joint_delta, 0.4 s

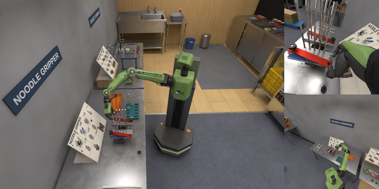R joints -42 122 60 52 127, 534 -514 935, -5 28 -96, 99 16 0, 20, tips 17 22 107, 17 71 108, 6 43 74, -10 40 66. Torso joints 552. Base. Camera 1309 45 1973, -71 -26 -65, -33 95 -2

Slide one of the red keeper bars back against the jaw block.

R489493525455470501t500500500i499500500m500500499r500500500 B500500500
